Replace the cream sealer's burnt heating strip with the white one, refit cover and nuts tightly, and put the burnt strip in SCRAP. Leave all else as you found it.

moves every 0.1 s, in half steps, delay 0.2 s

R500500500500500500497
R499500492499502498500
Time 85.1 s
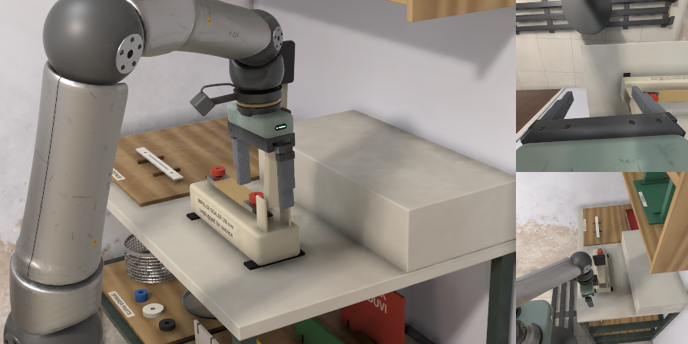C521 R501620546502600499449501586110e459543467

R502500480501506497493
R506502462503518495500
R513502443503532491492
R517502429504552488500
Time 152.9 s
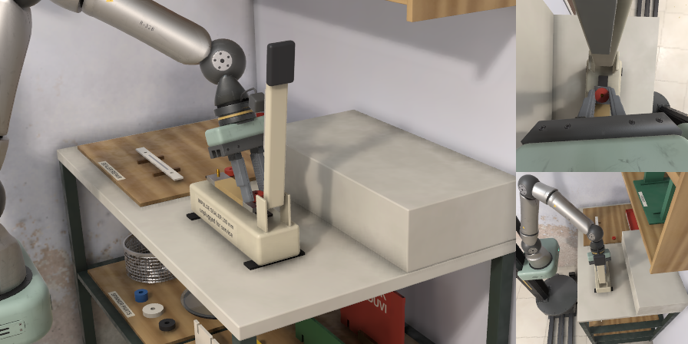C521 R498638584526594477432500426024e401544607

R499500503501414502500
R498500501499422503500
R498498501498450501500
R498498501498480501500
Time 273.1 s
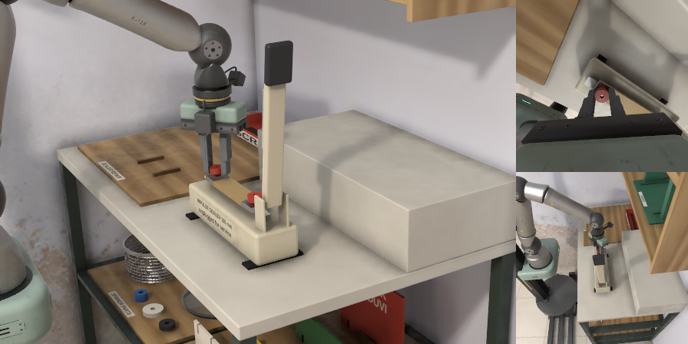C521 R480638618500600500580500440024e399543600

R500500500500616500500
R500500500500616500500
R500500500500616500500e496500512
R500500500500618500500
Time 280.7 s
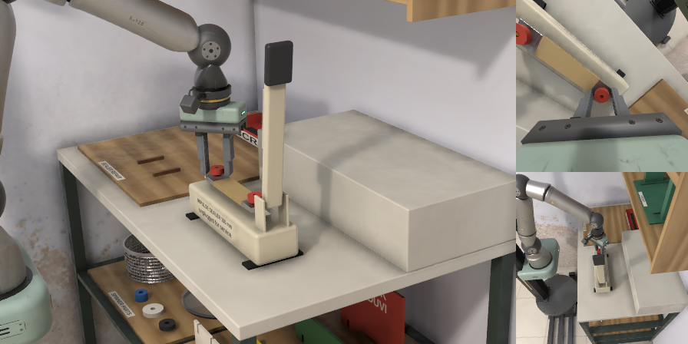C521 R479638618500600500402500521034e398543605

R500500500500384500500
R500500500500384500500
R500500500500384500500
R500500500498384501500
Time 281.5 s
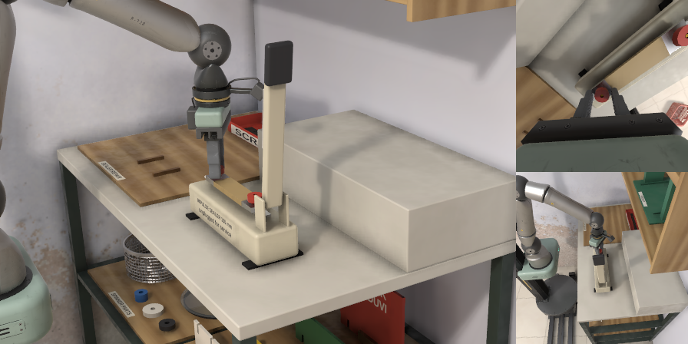C521 R479638618500600500511500401034e398543601

R500500500500384500500
R500500500500384500500
R500500500500384500500
R500500500500384500500
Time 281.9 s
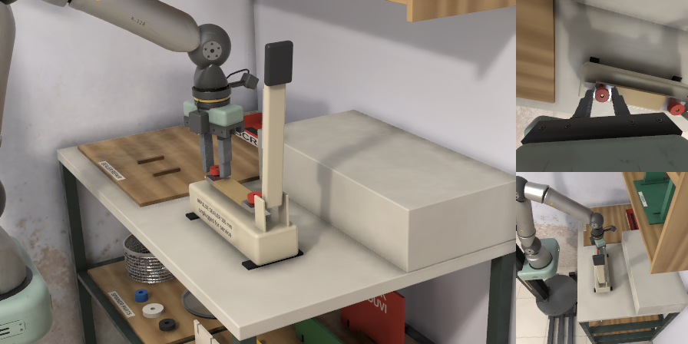C521 R479638618500600500584500446034e399543600

R500500500500384500500
R500500500500384500500
R500500500500384500500
R500500500500386500500
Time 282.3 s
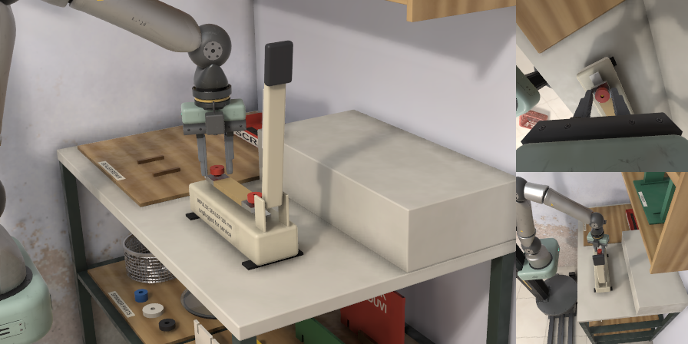C521 R479638618500600500598500521034e399543599

R500500500500396500500
R500500500499412498484
R500500500499460498500
R500500500500520500500
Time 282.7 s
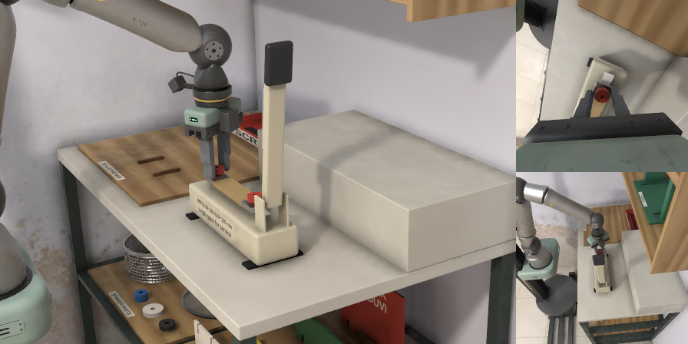C521 R479638618500600500544500590026e399543598

R500500500500568500500
R500500500500600500500
R500500500500612500490
R500500500500616500500
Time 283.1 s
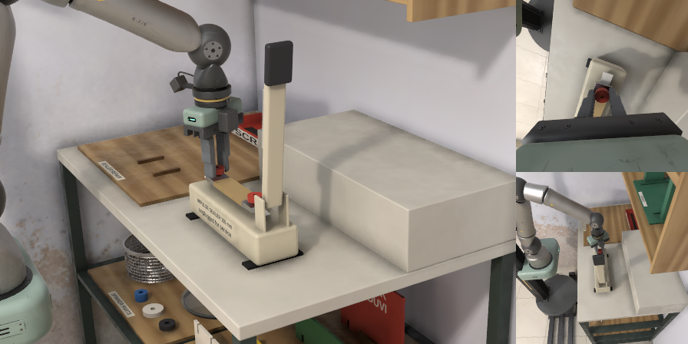C521 R479638618500600500570500572026e399543598

R499500498500616500500
R499500498500616500500
R499500498500616500500
R499500498500616500500e496500512
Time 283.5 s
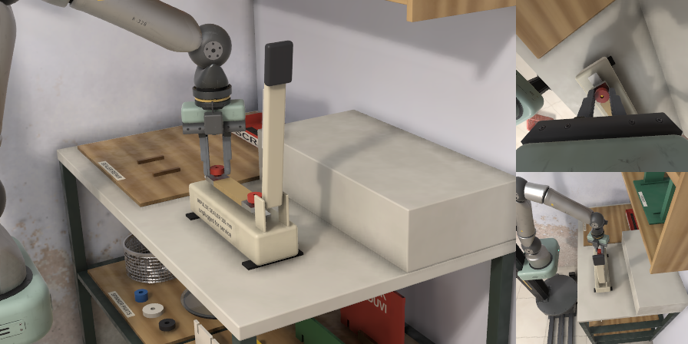C521 R480638618500600500600500491026e399543599

R499500498500616500500
R497500499500616500500
R497500499500616500500
R497500499500618500500
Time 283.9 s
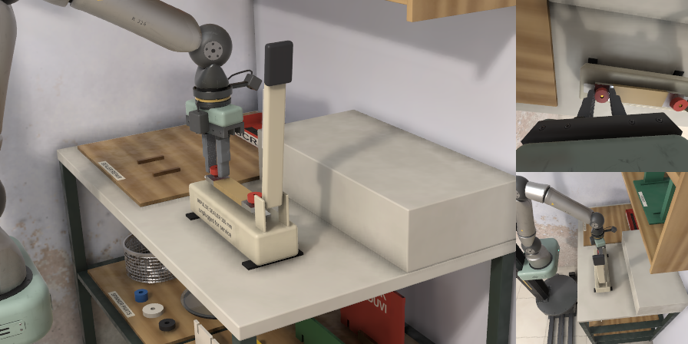C521 R480638618500600500556500417026e399543601

R498500501500618500500
R498500501500616500500
R498500501500616500500
R498500501500616500500
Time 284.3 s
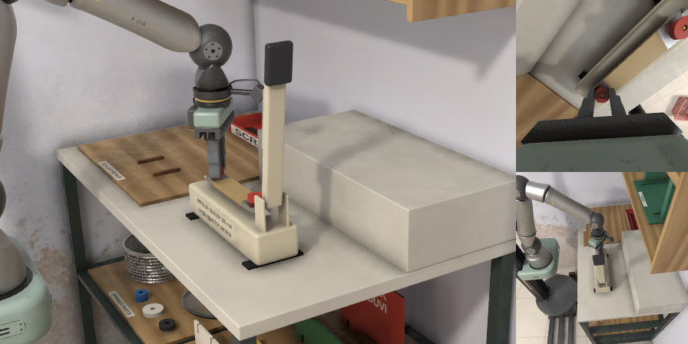C521 R480638618500600500469500405026e398543602

R498500501500616500500
R498500501500616500500
R498500501500616500500
R498500501500616500500
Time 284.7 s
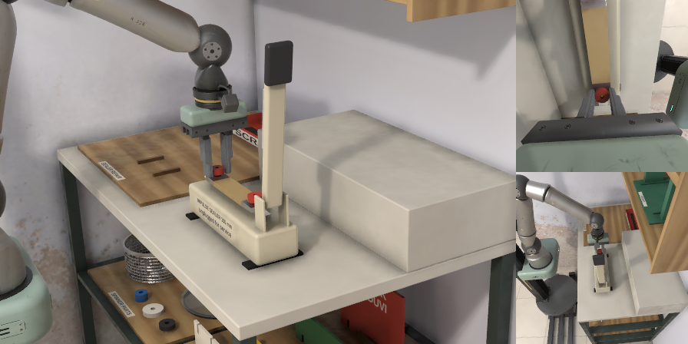C521 R480639618500600500407500464026e398543603

R498500501500604500500
R500500500500588500500
R500500500500556500500
R500500500500522500500
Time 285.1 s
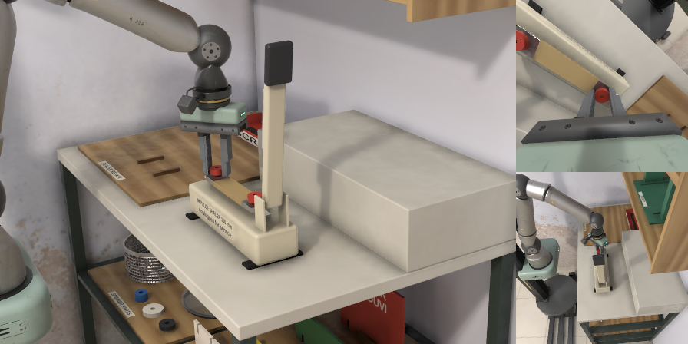C521 R479639618500600500410500544026e398543605

hold
hold
R501500502500476500510
R501500502500446500508
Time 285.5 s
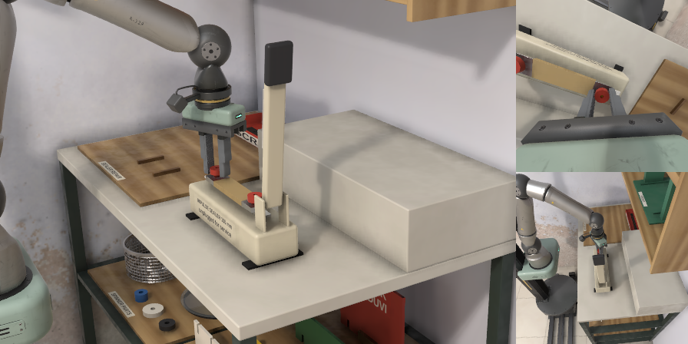C521 R479639618500600500419500559026e398543605

R500500500500418500500
R500500500500396500500
R500500500500386500500
R500500500500384500500
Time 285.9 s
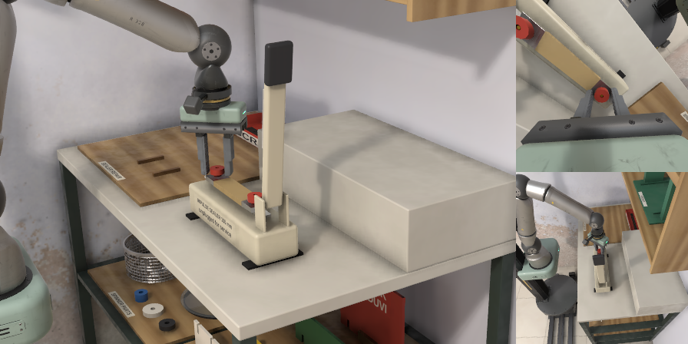C521 R479639618500600500401500515034e398543605

R500500500500384500500
R500500500500384500500
R500500500500384500500
R500500500500384500500
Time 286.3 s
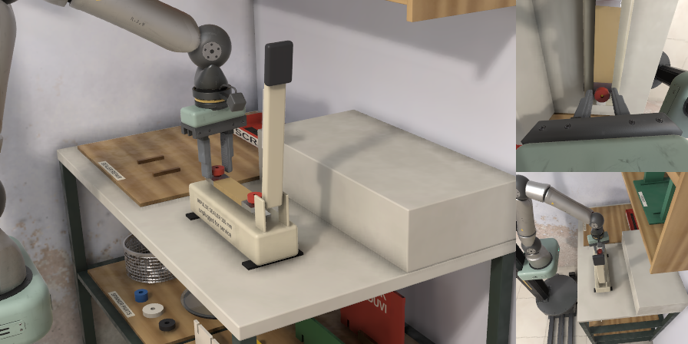C521 R479639618500600500426500433034e398543603

R500500500500384500500
R500500500500384500500
R500500500500384500500
R500500500500384500500
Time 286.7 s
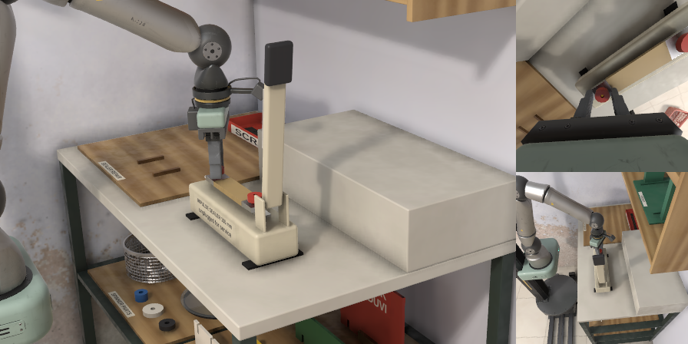C521 R479639618500600500507500400034e398543601

R500500500500384500500
R500500500500384500500
R500500500499384498500
R500500500499384498500
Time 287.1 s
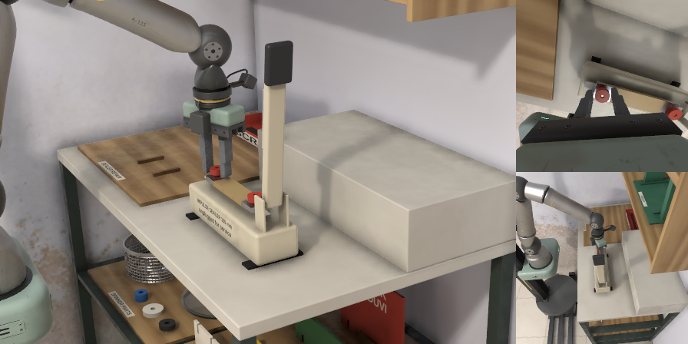C521 R479639618500600500588500452034e399543600

R500500500500384500500
R500500500500386500500
R500500500500386500500
R500500500500386500500
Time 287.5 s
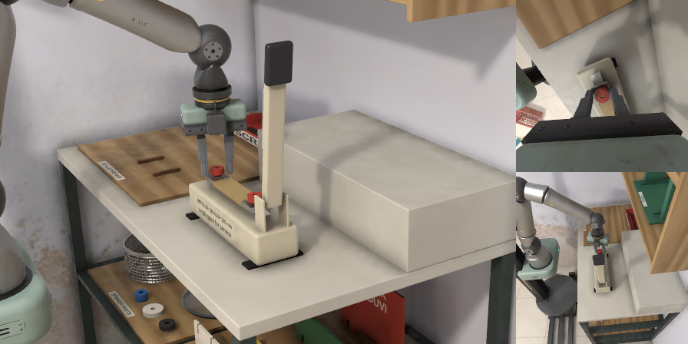C521 R480639618500600500596500528034e399543599

R500500500500400500500
R499500498500424500485
R499500498500478500500
R500500500500534500500
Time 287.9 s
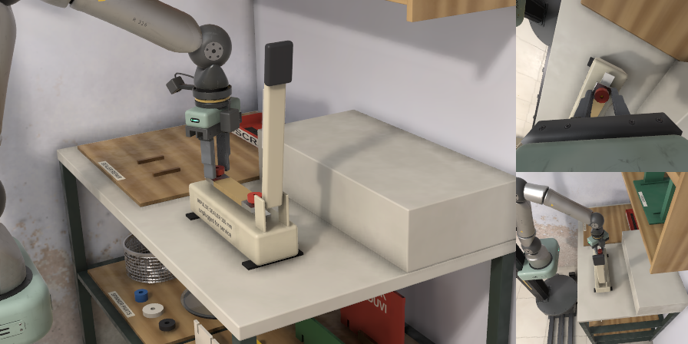C521 R479639618500600500542500591032e399543598

R500500500500578500500
R500500500500606500500
R500500500500616500500
R500500500500616500490
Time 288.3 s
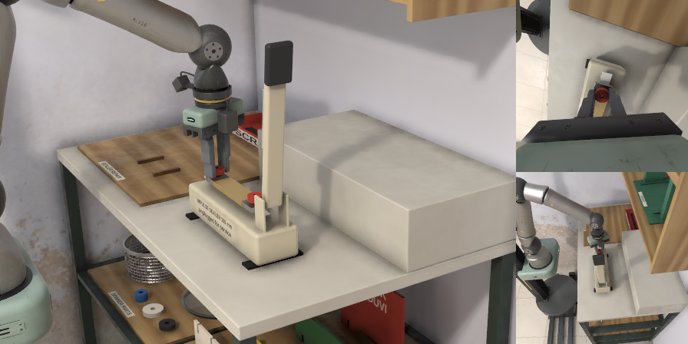C521 R479639618500600500574500567026e399543598

R500500500500616500500
R500500500500616500500
R500500500500616500500e498500513
R500500500500616500500
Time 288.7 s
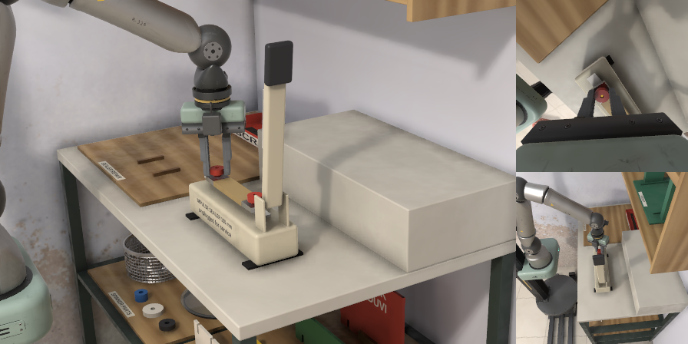C521 R479639618500600500596500473026e399543599

R500500500500616500500
R500500500500616500500
R500500500500616500500
R500500500500616500500
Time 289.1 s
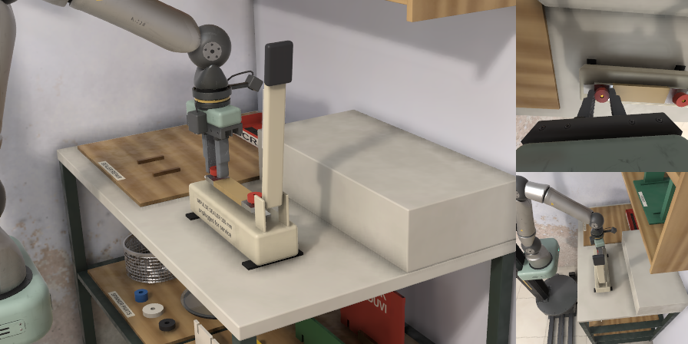C521 R479639618500600500550500413026e398543601

R500500500500616500500
R500500500500616500500
R500500500500616500500
R500500500500616500500
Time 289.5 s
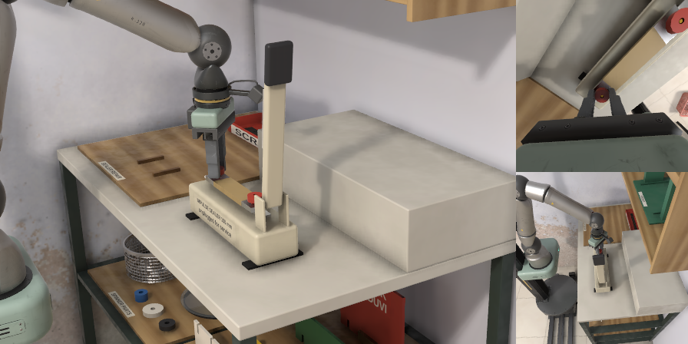C521 R479639618500600500463500407026e398543602

R500500500500616500500
R500500500500616500500
R500500500500616500500
R500500500500614500500
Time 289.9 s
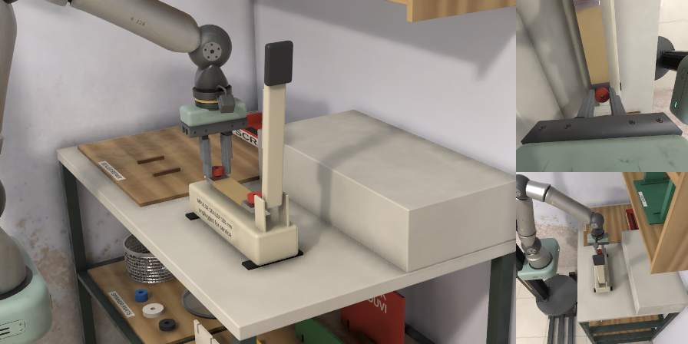C521 R479639618500600500405500470026e398543604

R500500500500600500500
R500500500500580500500
R500500500500546500500
R500500500500516500500
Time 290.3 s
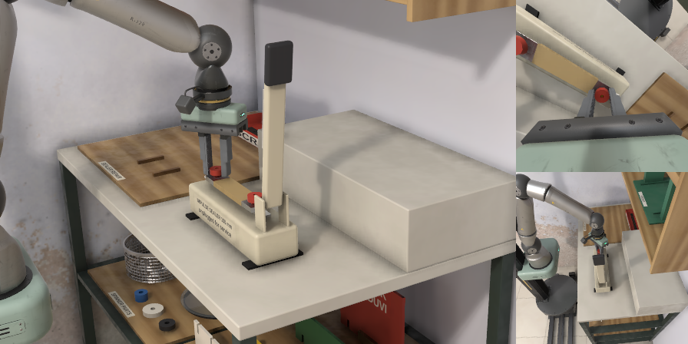C521 R479639618500600500416500554026e398543606

hold
hold
R500500500500474500510
R500500500500446500509
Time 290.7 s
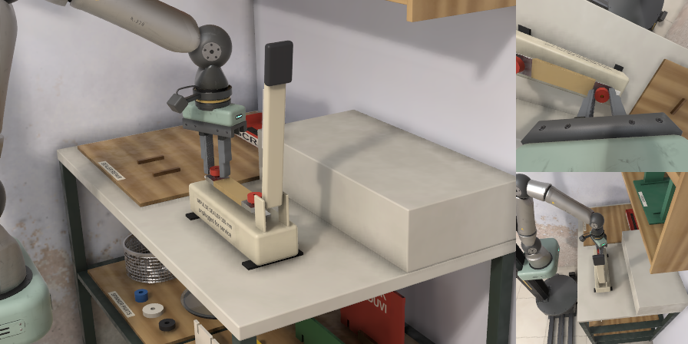C521 R479639618500600500420500559026e398543606

R500500500500418500500
R500500500500396500500
R500500500500386500500
R500500500500384500500
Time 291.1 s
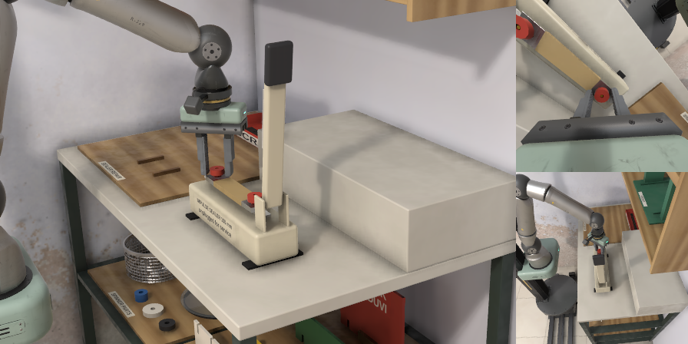C521 R479639618500600500401500515035e398543605

R500500500500384500500
R500500500500384500500
R500500500500384500500
R500500500500384500500
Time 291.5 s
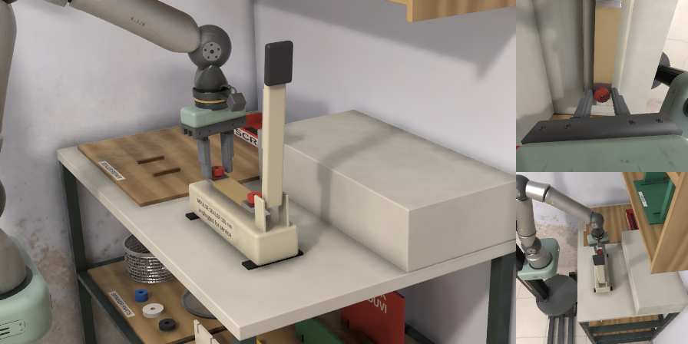C521 R479639618500600500426500432035e398543603

R500500500500384500500
R500500500500384500500
R500500500500384500500
R500500500498386501500
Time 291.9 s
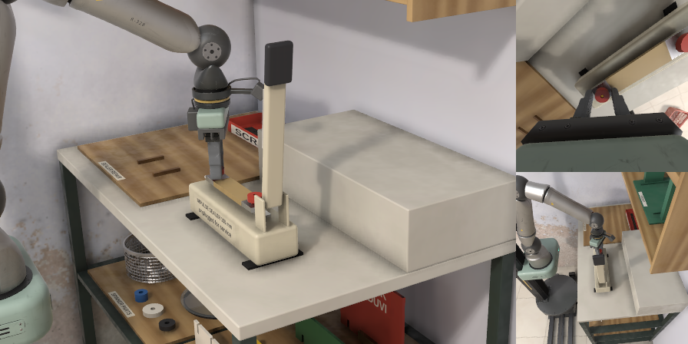C521 R479639618501600500518500402035e398543601

R500500500498384501500
R500500500500384500500
R500500500500384500500
R500500500500384500500
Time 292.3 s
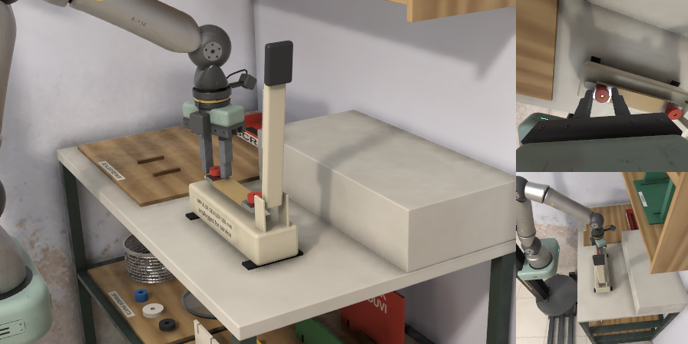C521 R479639618500600500588500452035e399543600

R500500500500384500500
R500500500500384500500
R500500500500384500500
R500500500500386500500
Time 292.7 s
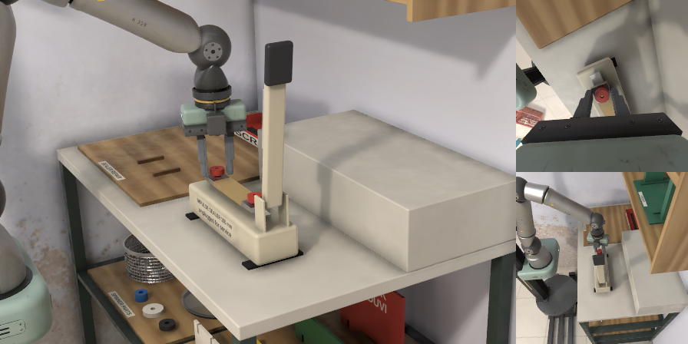C521 R479639618500600500596500528035e399543599

R500500500500400500500
R500500500500424500482
R499500498500478500500
R500500500500532500500
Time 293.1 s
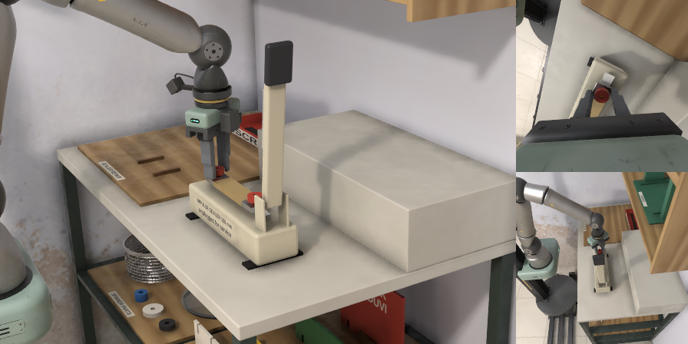C521 R479639618500600500542500591025e400543598

R500500500500574500500
R500500500500598500500
R500500500500606500500
R500500500500608500500
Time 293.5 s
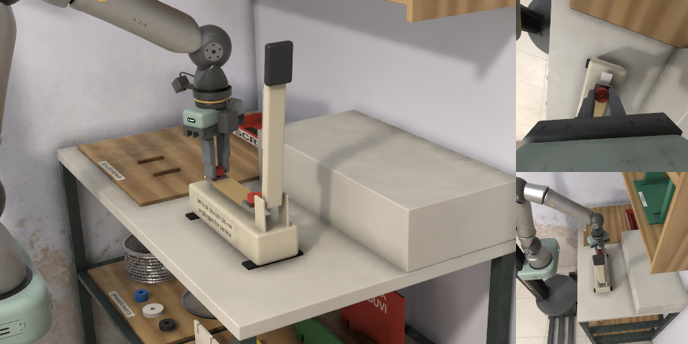C521 R479639618500600500572500569025e399543598

R500500500500608500500
R500500500500608500500
R500500500500608500500e496500512
R500500500500606500500
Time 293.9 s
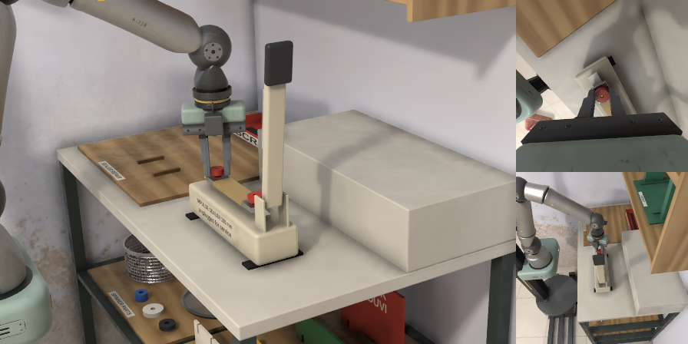C521 R479639618500600500599500483025e399543599

R500500500500608500500
R500500500500608500500
R500500500500608500500
R500500500500608500500
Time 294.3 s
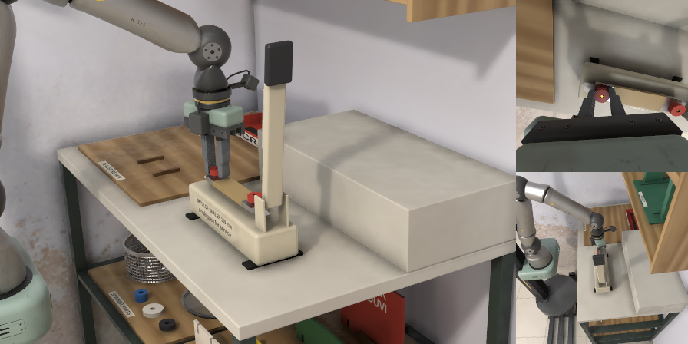C521 R479639618500600500554500416025e399543601

R500500500500608500500
R500500500500604500500
R500500500500584500500
R500500500500560500500
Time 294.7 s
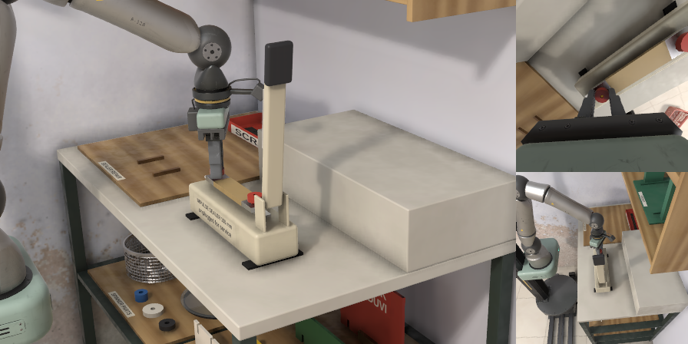C521 R479639618500600500475500403025e398543602

R500500500500534500500
hold
hold
R500500500500518500500
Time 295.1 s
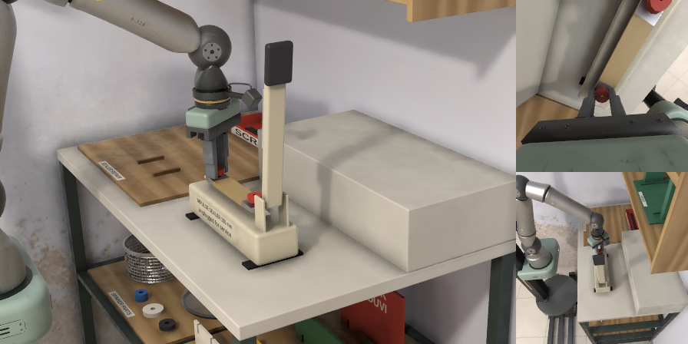C521 R479639618500600500449500414025e398543603

R500500500500534500500
R500500500500538500500
R500500500500540500500
R500500500500542500500
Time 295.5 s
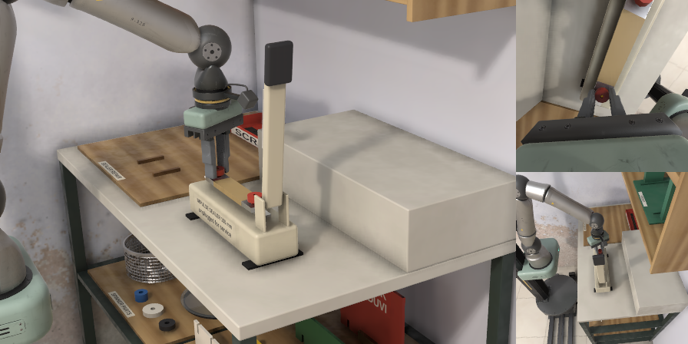C521 R479639618500600500437500423025e398543603

R500500500500540500500
R500500500500540500500
R500500500500542500500
R500500500500542500500
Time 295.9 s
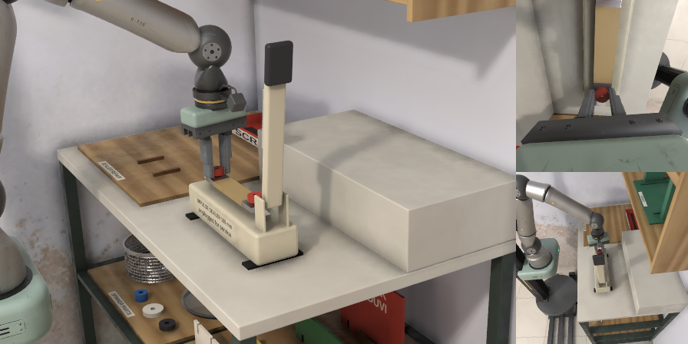C521 R479639618500600500415500447026e398543604

R500500500500540500500
R500500500500530500500
R500500500500520500500
R500500500500514500500
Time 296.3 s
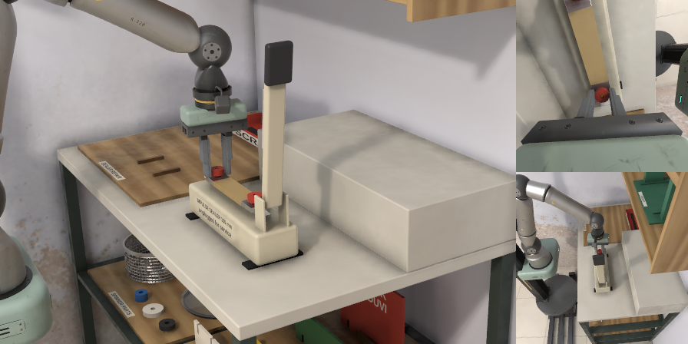C521 R479639618500600500405500470026e398543604

R500500500500512500500
R500500500500514500500
R500500500500516500500
R500500500500524500500
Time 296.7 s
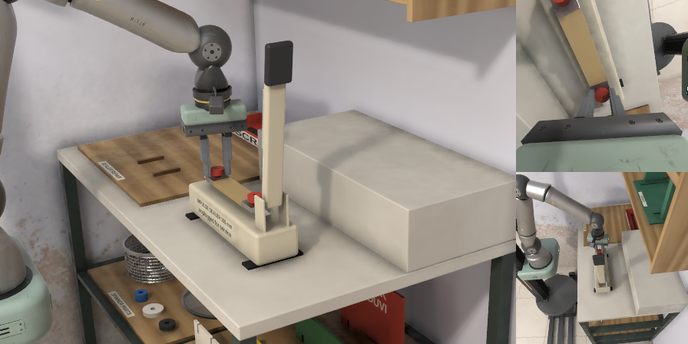C521 R479639618500600500402500482025e398543604

R500500500500532500500
R500500500500538500500
R500500500500540500490
R500500500500540500500
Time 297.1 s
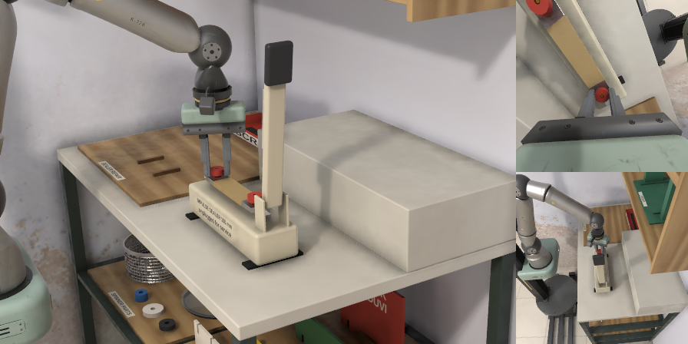C521 R479639618500600500400500504025e398543605

R500500500500538500500
R500500500500526500500
hold
hold
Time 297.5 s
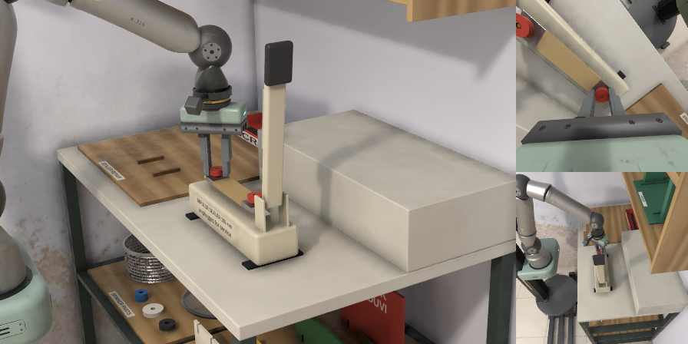C521 R479639618500600500403500526024e398543605

R500500500500506500500
hold
hold
R500500500500504500512
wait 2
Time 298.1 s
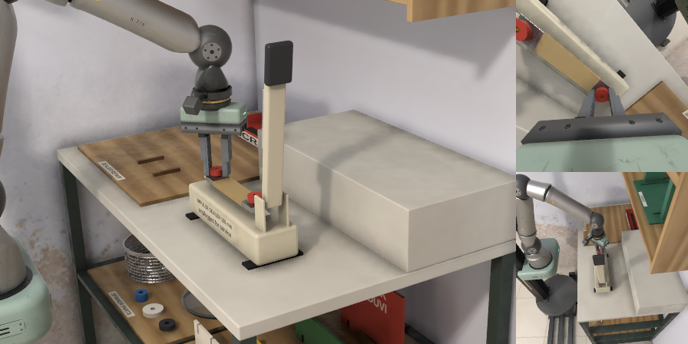C521 R480639618500600500404500528024e398543605

hold
hold
hold
R500492500
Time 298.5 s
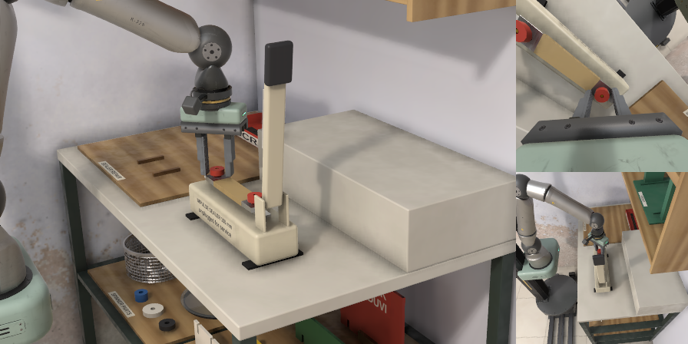C521 R479639618500600500404500529036e398543605

R500484500
R497472499501498497500
R492462501501492496506
R482454502502484493500
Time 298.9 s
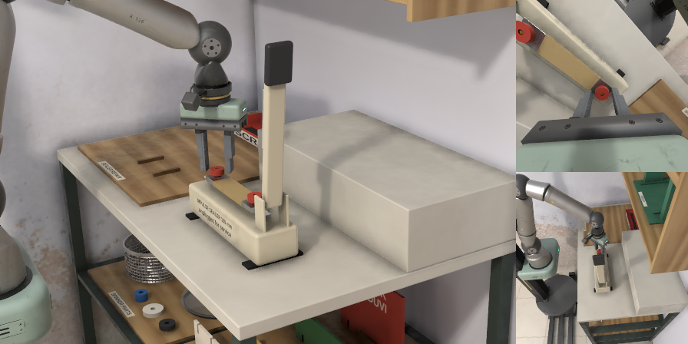C521 R479636618500600500404500529036e397543605

R474448504503474489508
R461444504504464482500
R453446505503456478508
R449446506500454475500
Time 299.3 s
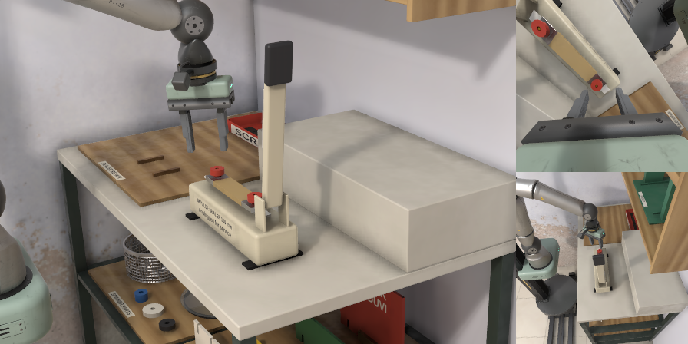C521 R474624619510599503401510509050e384540593

R450446508499454473506
R455452504498458475500e435514418
R463460504498466480500
R474472504497476486500
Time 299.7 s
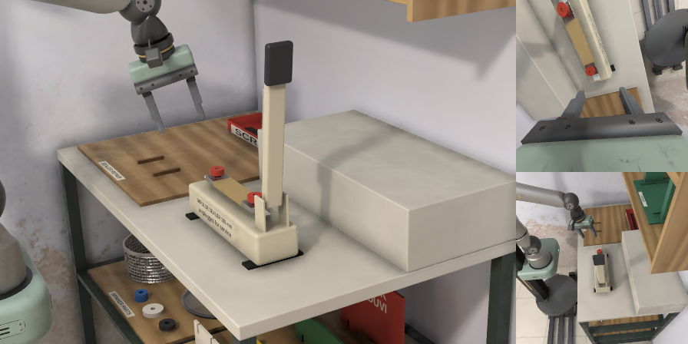C521 R464613620526596509406527479064e370540579

R482482502497484491500
R492492501
hold
hold
